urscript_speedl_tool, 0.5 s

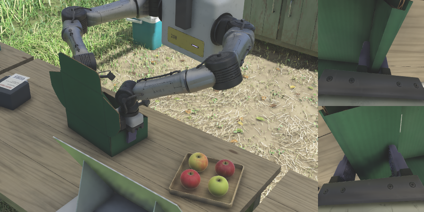R -246 977 1539, 5 100 -5, 70 -7 -71, 64. L -91 1003 1380, 0 100 -1, 70 -1 -71, 9. Base. Camera 1846, 1 54 84, 100 -1 0

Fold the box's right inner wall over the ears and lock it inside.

speedl(in_tool([-0.001, -0.036, 0.045, 0.44, 0.00, 0.00]), a=5) # right
rq_move(185) # right
speedl(in_tool([0.000, 0.000, 0.000, 0.00, 0.00, 0.00]), a=5) # left
rq_move(238) # left
set_base([0.000, 0.000, 0.000])
